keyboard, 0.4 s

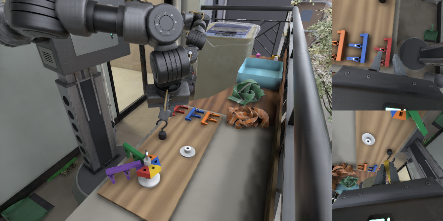R -8 331 514, -5 89 45, -99 0 -12, 12. L 46 453 832, -29 84 -47, -83 3 55, 30. Camera 525, -1 53 85, 100 3 0

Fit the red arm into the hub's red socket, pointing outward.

R> a10 f2 s35 k9 e37 j14 x12 L> d1 f13 w6 i1 q2 j1
